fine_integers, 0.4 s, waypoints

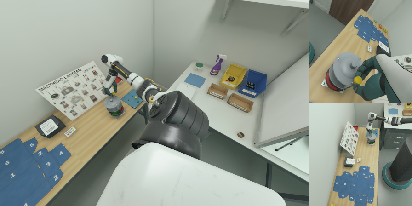R 482 -431 984, -2 3 -100, 34 94 2, 14, tips 15 33 124, 24 63 125, 7 61 125, -10 43 56, -22 42 51. Base. Head -69 54. Camera 18 -74 1553, 21 -55 -81, -93 -37 0
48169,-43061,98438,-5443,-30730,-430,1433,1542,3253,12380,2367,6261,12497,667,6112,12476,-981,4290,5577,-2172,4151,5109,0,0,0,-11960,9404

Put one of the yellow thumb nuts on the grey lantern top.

48102,-43103,97425,-5422,-30694,-514,0,1599,4541,11982,2268,5662,12331,636,5513,12220,-992,4317,5559,-2095,4066,5186,-5,-6,-1,-11948,9396
